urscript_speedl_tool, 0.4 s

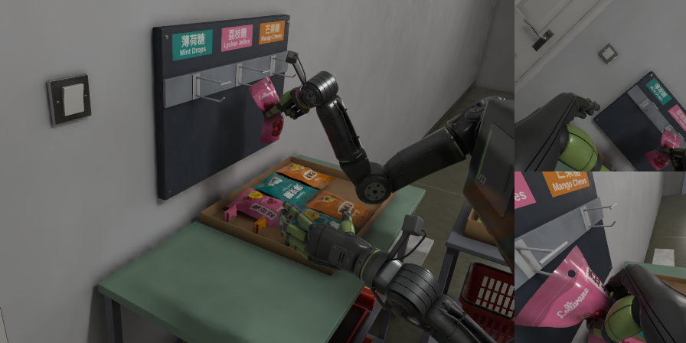R 65 369 1223, -69 65 31, 39 -2 92, 14, tips 15 25 125, 15 65 125, 6 43 72, -10 41 64, -21 40 58. L 137 409 734, -14 -2 99, 99 10 14, 96, tips 15 12 123, 21 -106 124, 4 -106 125, -13 -107 122, -28 -104 102. Base. Camera 699, 3 41 91, 100 -6 0

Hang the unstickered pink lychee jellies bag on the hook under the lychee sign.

speedl(in_tool([0.005, 0.020, 0.048, -0.02, -0.01, 0.01]), a=5) # right
rq_move(223) # right
set_thumb([0.000, 0.000, 0.000]) # right
set_index([0.000, 0.000, 0.000]) # right
set_middle([0.000, 0.000, 0.000]) # right
set_ring([0.000, 0.000, 0.000]) # right
set_little([0.000, 0.000, 0.000]) # right
speedl(in_tool([0.000, 0.000, 0.000, 0.00, 0.00, 0.00]), a=5) # left
rq_move(0) # left
set_thumb([0.000, 0.000, 0.000]) # left
set_index([0.000, 0.000, 0.000]) # left
set_middle([0.000, 0.000, 0.000]) # left
set_ring([0.000, 0.000, 0.000]) # left
set_little([0.000, 0.000, 0.000]) # left
set_base([0.000, 0.000, 0.000])
